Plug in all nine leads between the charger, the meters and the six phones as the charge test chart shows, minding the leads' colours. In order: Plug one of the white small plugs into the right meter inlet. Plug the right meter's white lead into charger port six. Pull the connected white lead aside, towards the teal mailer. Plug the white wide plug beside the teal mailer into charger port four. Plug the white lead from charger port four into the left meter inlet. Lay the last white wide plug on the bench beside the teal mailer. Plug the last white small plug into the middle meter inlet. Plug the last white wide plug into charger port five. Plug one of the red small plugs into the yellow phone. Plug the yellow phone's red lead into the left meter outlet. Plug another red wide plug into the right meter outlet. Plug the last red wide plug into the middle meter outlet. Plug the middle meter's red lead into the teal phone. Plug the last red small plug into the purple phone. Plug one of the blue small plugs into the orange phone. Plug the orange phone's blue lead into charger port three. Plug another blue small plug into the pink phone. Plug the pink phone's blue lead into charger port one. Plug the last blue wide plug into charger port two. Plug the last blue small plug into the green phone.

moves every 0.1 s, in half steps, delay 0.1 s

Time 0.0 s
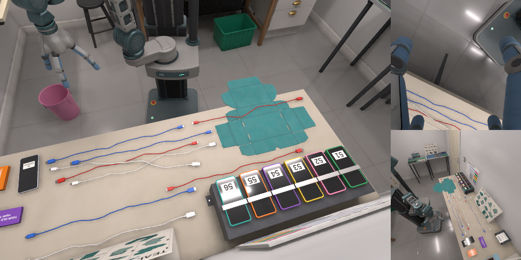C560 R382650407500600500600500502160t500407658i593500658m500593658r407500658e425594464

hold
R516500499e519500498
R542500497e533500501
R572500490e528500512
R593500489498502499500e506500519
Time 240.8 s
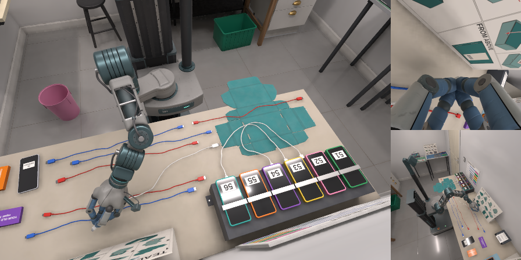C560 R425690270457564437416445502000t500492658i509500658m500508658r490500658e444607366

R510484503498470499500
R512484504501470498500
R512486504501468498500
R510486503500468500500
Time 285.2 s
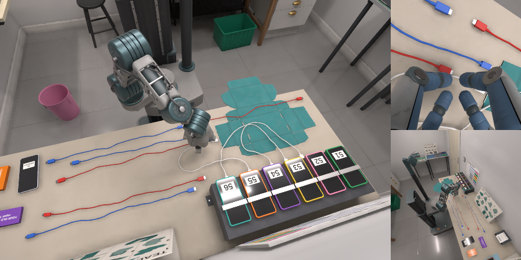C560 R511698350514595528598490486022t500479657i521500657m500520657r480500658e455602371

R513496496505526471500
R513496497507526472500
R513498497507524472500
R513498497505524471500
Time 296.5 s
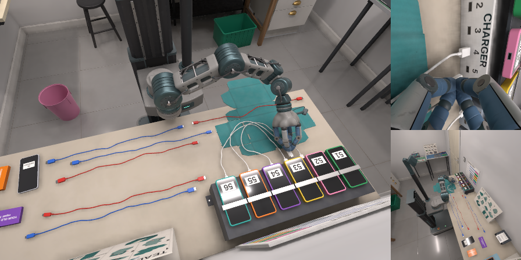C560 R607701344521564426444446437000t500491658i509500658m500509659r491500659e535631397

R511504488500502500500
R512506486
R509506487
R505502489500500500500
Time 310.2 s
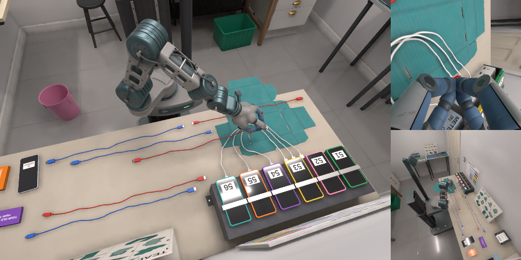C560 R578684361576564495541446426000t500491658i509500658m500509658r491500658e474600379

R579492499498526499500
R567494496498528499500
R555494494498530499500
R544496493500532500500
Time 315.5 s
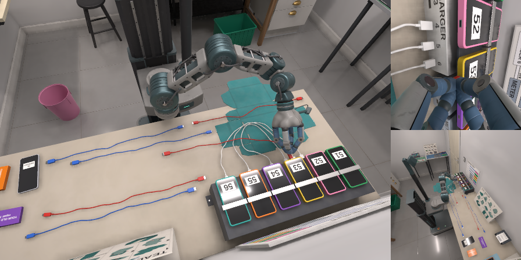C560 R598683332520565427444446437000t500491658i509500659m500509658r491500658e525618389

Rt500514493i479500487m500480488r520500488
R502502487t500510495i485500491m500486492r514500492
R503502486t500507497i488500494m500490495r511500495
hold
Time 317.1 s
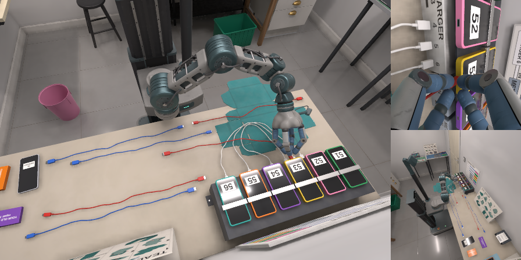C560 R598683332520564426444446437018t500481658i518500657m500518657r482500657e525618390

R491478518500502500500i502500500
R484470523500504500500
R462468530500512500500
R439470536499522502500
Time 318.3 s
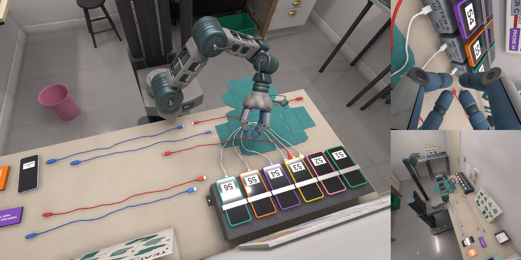C560 R553674344480564426419447476020t500480657i520500658m500519657r481500657e514604396

R401514483501542503500e490470488
R399514483499542502500e485480486
R399516483500540500500e484482483
R403516484502540501500
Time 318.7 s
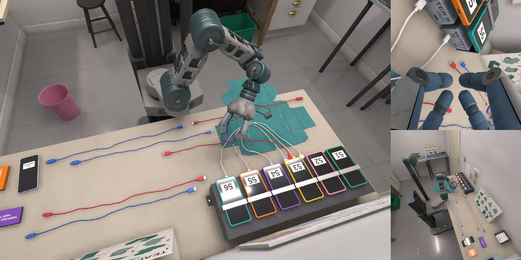C560 R532677340459564435416446500020t500480657i520500658m500519657r481500657e511599393

R401518488502540501500
R401520492500540500500
R402522500500540500500
R404524508502540501500
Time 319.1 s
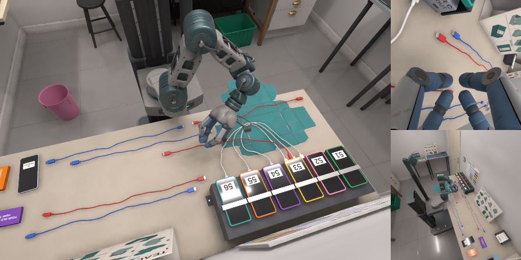C560 R511681339443564449419446524020t500480657i520500658m500519657r481500657e505598388

R405528515502538501500
R406532522500538500500
R409536530500538500500e453504478
R417538532503536499500e449510477
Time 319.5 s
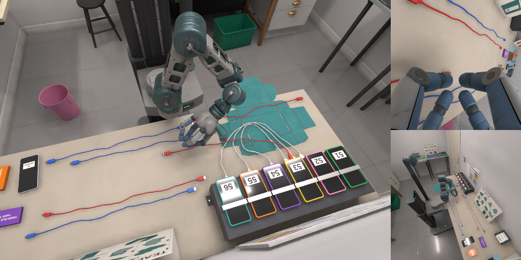C560 R491688344431564466429446545020t500480657i520500658m500519657r481500657e497598383

R430532527503530499500e454512481
R449524521501524498500
R474512512
R491504504
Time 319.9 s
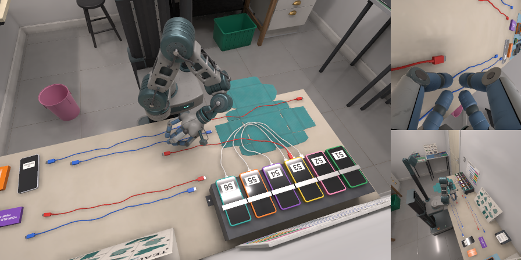C560 R480693349426564478437446556020t500480657i520500658m500519657r481500657e490599381

hold
hold
hold
R503514486502504501500t500502499i495500498m500496498r504500498
R505530473502508501500t500510495i483500492m500484492r516500492
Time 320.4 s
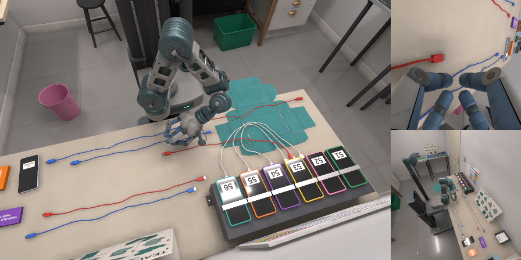C560 R480693349426564479437446556020t500481657i520500657m500519657r481500657e491600380

R506540465500510500500t500504498i493500497m500493497r507500497
R504542466498508499500t500511494i483500490m500483490r517500490
R499538475498506499500t500497503i506500504m500505504r494500504
R498532486t500499501i499500500m500499500r500500501
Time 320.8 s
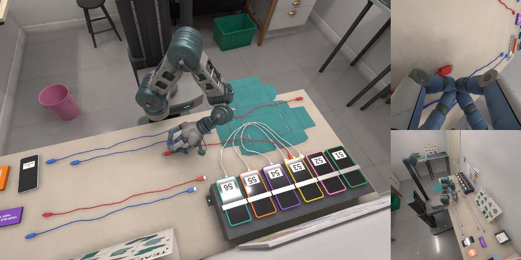C560 R480702342425564484441446560004t500488654i510500653m500511653r490500653e499605374

R496522494t500496502i503500502m500503502r497500502
R499516497501500498500t500500501i499500500m500499500r501500500
R499510497t500507497i489500494m500489494r511500494
Rt500501500i499500500m500498500r502500500
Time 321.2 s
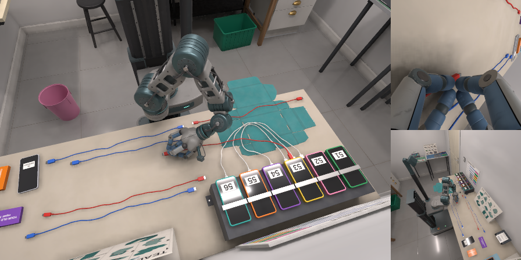C560 R480706341425564485442445560009t500485656i512500655m500513655r488500655e500607372

Rt500497502i505500503m500504503r495500503
Rt500500502i501500503m500500503r499500503
Rt500502501r501500502
Rt500505500i496500500m500495500r504500500
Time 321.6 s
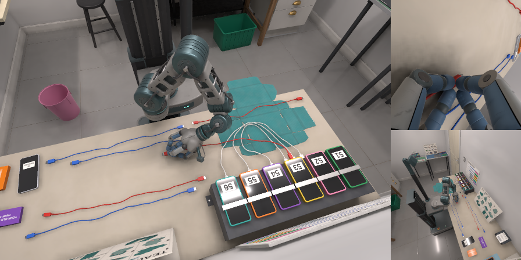C560 R480706341425564485442446560009t500485657i513500657m500514658r487500657e500607372

Rt500505500i495500500m500494500r505500500
Rt500505500i495500500m500494500r506500500
Rt500506500i494500500m500493499
Rt500504498i495500498m500493497r505500498
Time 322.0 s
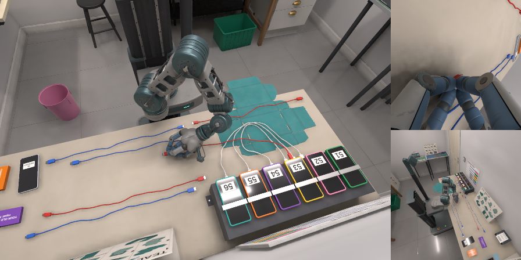C560 R480706341425564485442446560004t500488659i511500659m500512660r489500659e500607372

Rt500507497i491500496m500490495r509500496
Rt500517490i476500485m500474484r524500485
Rt500526483i462500472m500461471r537500472
Rt500531478i456500462m500454461r543500462
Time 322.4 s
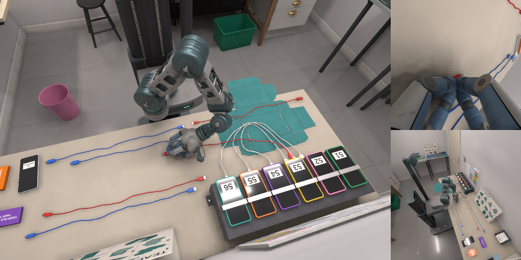C560 R480706341425564485441446560000t500491658i509500659m500510659r491500659e500607372

Rt500530478
Rm500456462
hold
hold
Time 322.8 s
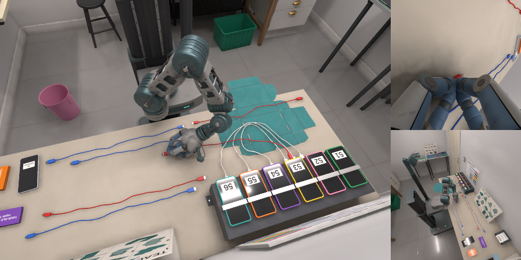C560 R480706341425564485442446560000t500491658i509500658m500509659r491500659e500607372

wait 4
R500498500
R500492500
R501486503
R503480504
R505472507
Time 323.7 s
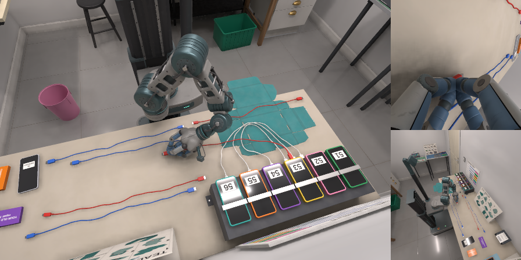C560 R480704341425564485441446560000t500491658i509500658m500509659r491500659e499606373

R510468512
R512468515
R508480511
hold
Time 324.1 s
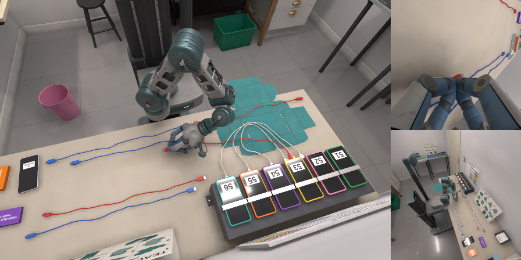C560 R482698344425565485441446560000t500491658i509500658m500509659r491500659e497603376

hold
R500500500
hold
R505494498500496500500
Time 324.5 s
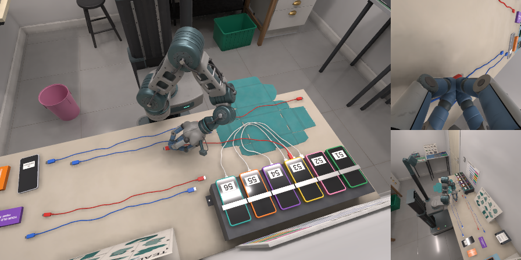C560 R482698344425564485441446560000t500491658i509500658m500509659r491500659e497603376

R514484494500488500500
R523474489500480500500
R529468488500474500500
R531466487499472502500
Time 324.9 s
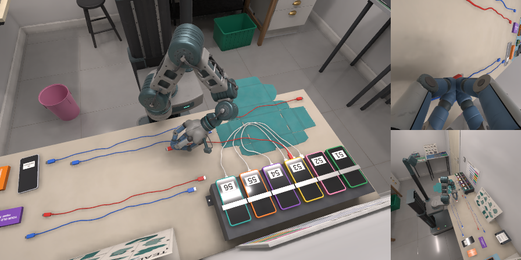C560 R487693341428565476434446552000t500491658i509500658m500509659r491500659e497601378

R534466486499470502500
R536470487499470502500
R538472488500470500500
R538474488500470500500
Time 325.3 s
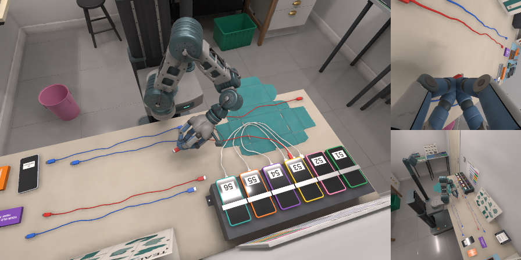C560 R494686338434565461425446537000t500491658i509500658m500509659r491500659e497599382

R539478489500470500500
R542484492499470502500
R544490493497472501500
R547492495498472499500
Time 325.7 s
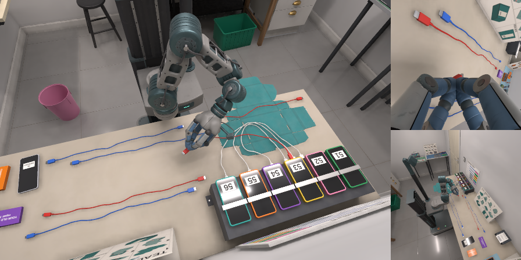C560 R503683336444564448419446520000t500491658i509500658m500509659r491500659e497598385

R549494496500470500500
R551494497500470500500
R553496498500470500500
R554496500500470500500
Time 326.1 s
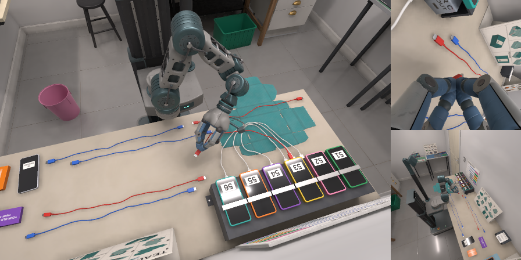C560 R514682335456564437416446502000t500491658i509500658m500509659r491500659e498598387

R555496503500470500500
R557496502500470500500
R559498503498470499500
R561498504499472497500
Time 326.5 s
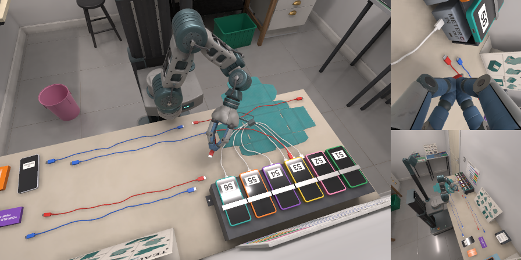C560 R527681335471564429418445485000t500491658i509500658m500509659r491500659e499598389

R562498507501470498500
R560500506500470500500
R560500506500470500500
R560504506500470500500
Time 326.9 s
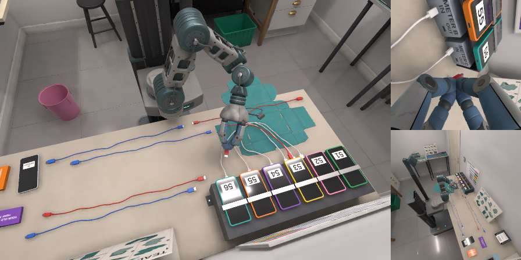C560 R540681336487564425423446467000t500491658i509500658m500509659r491500659e501598391

R557510507500470500500
R554518505500470500500
R552522504501470498500
R554528500501470498500
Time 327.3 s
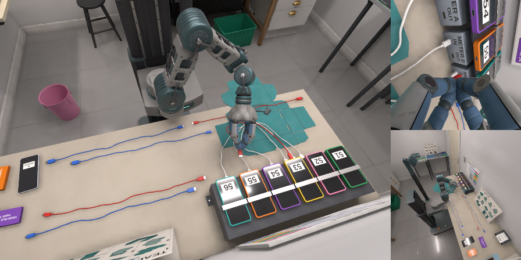C560 R553684337503564423432445452000t500491658i509500658m500509659r491500659e503599392

R556536499501470498500
R559546494500474500500
R560554488500478500500
R556556486501484498500
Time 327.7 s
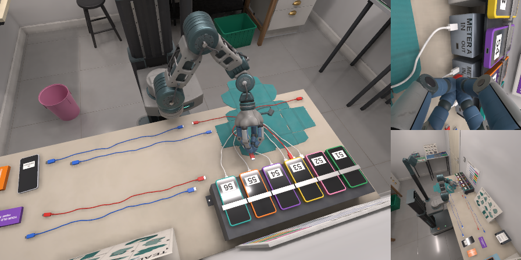C560 R565693336517564425442445440000t500491658i509500658m500509659r491500659e510602391

R543552486501490498500
R526536488
R510516494
R501504498
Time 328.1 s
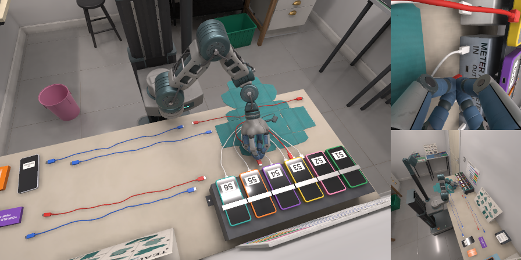C560 R572701334520564426444446437000t500491658i509500658m500509659r491500659e518607391

hold
R500500500500498500500
hold
hold
